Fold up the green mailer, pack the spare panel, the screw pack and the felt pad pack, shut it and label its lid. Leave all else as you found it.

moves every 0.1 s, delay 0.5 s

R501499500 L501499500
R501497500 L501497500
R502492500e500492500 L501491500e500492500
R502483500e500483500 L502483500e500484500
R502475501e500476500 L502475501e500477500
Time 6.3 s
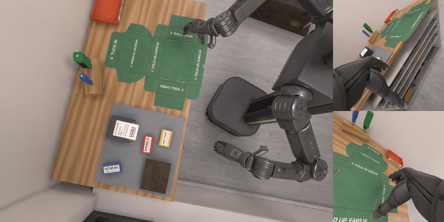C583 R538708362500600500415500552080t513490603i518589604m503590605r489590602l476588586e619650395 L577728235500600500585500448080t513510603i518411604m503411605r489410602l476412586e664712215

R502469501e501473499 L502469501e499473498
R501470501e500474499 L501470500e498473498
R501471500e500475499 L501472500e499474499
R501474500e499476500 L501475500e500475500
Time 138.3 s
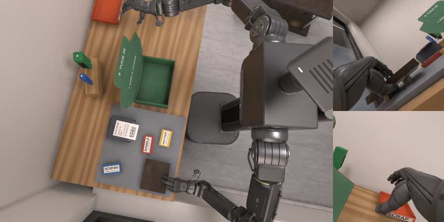C583 R466709388441580490423448537068t513499604i518580606m504580606r489580602l477578591e580693408 L504749197413545520544589491014t514479604i521454606m505452606r492467550l482467546e591690167

hold
hold
Lt503464483i493526486r499499499l500499499
Le491493495
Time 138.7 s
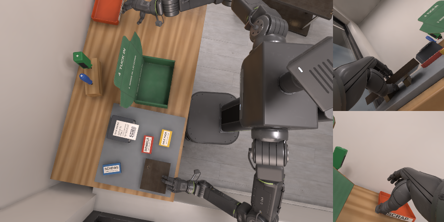C583 R466709388441580490423448537068t513499604i518580606m504580606r489580602l477578591e581693408 L504749197413545520544589490013t514479604i521454606m505452606r492467549l482467544e598695170

Le481487491
L500503500e473483489
Le472482490
Le473484492
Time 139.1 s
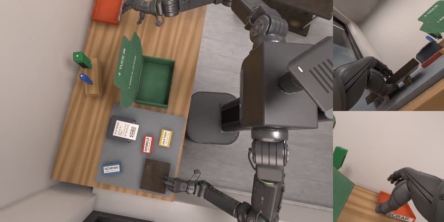C583 R465709388441580490423448537068t513499604i518580606m504580606r489580602l477578591e580693408 L504749197413545520544589490013t514479604i521454606m505452606r492466548l482466543e598695170

Le475485494
Le477488496
Le479488497
Le480490498
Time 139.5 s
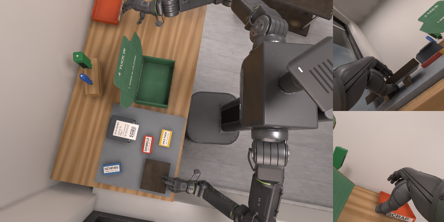C583 R465709388441580490423448537068t513499604i518580606m504580606r489580602l477578591e580693408 L504749197413545520544589491013t514479604i520453606m505452606r491465547l482465543e593692168

Le481490498
Le482491499
L501494500i493527485r500499500
L503475499499500496500
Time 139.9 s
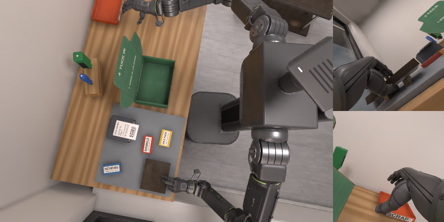C583 R465709388441580491423448537068t513499604i518580606m504580606r489580602l477578591e580693408 L504749197413545520544589491014t514479604i520453606m505452606r491465547l482465543e584687166

L502458500498500493500
L494450504497500488500
L484451509496500483500t504463483i494523486m499516489
L476456512495500480500
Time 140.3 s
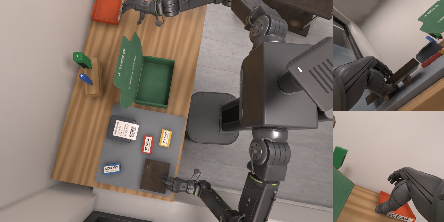C583 R465709388441580491423448537068t513499604i518580606m504580606r489580602l477578591e580693408 L504749197413545520544589491013t514479604i520453606m505452606r491465547l482465543e578685165

L473460512495500479500
L471463512495500478500
L472465512495500478500
L475468512496501480500t506462482
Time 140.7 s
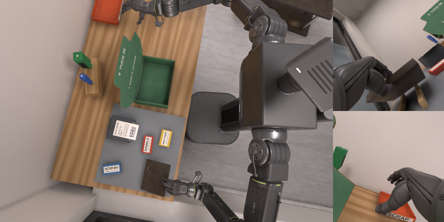C583 R465709388441580491423448537068t513499604i518580606m504580606r489580602l477578591e581693408 L503736198418554518553584489010t512480604i519458605m505457604r491464547l482465543e579671161

L477469512497501482500
L478471512497501483500
L478473512497501484500
L481475515497503485500
